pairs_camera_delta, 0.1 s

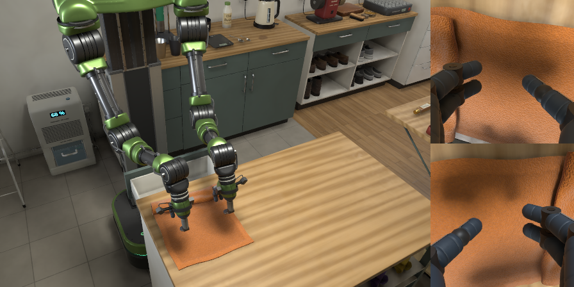R -131 280 1279, -13 63 77, -44 -73 53, 43, tips 0 -31 145, 12 29 147, -12 30 146. L 27 232 1343, -13 64 76, 43 73 -53, 43, tips 0 30 145, 12 -30 146, -12 -30 146. Base. Camera 1901, 2 -78 -62

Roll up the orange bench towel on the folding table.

R: position x=+12 y=+20 z=-25 rotation rx=-5.3 ry=+1.6 rz=-2.2 grip=+1 thumb thumb_x=+0 thumb_y=+1 thumb_z=+0 index index_x=+0 index_y=+1 index_z=+0 middle middle_x=+0 middle_y=+0 middle_z=+0 | L: position x=+17 y=+19 z=-23 rotation rx=-5.3 ry=+1.6 rz=-2.2 grip=-1 thumb thumb_x=+0 thumb_y=+0 thumb_z=+0 index index_x=+0 index_y=+0 index_z=+0 middle middle_x=+0 middle_y=+0 middle_z=+0 | base forward=+0 left=+0 turn_left=+0.0
